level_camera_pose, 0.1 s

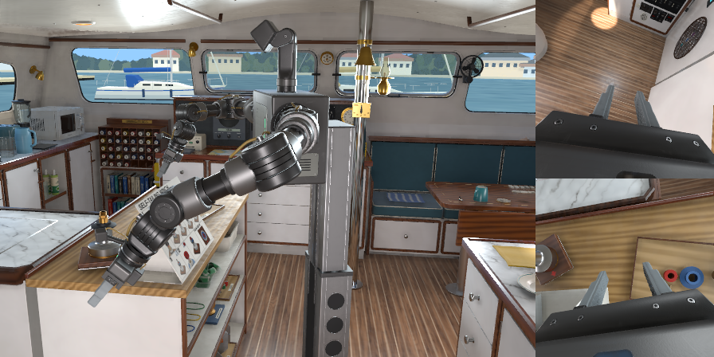R -448 456 2027, -48 88 1, 2 0 100, 62. L -379 516 1009, -64 77 -1, -1 0 100, 37. Camera 707, 0 23 97, 100 -1 0
R388614757452588501502500600062 L405629502436577499499500600037

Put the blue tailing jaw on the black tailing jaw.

R392613771452588506514500599062
